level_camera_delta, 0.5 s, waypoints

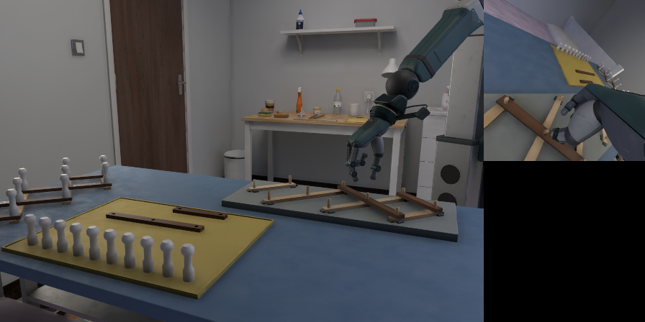R 293 252 960, 4 100 -4, -95 3 -30, 18, tips 15 24 125, 15 71 125, 6 43 74. Base. Camera 1127, 0 22 98, 100 1 0

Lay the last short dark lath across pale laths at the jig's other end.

R425468478504494505499t500500500i500499500m500500500 B500500500
